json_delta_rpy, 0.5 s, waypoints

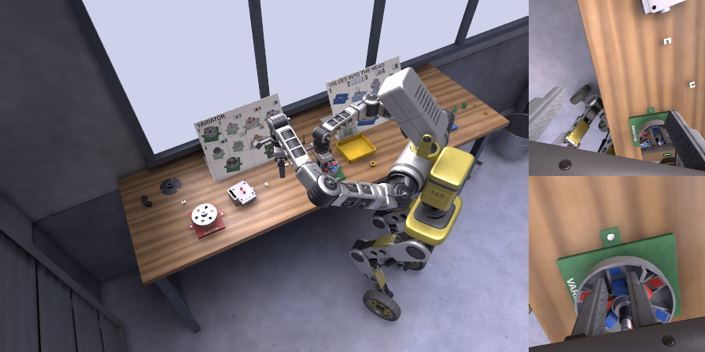R 430 75 59, -1 0 -100, 87 -49 -1, 22. L 471 308 286, 0 0 -100, 61 -80 0, 110. Base. Camera -127 1060 1371, 44 -47 -77, -80 -59 -9

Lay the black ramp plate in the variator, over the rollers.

{"right": {"position": {"x": 1.9, "y": -0.9, "z": 24.6}, "rotation": {"roll": -0.1, "pitch": -0.2, "yaw": -0.2}, "grip": 0.16}, "left": {"position": {"x": 0.2, "y": 0.0, "z": -0.1}}, "base": {"forward": 0.0, "left": -0.1, "turn_left": 0.0}}
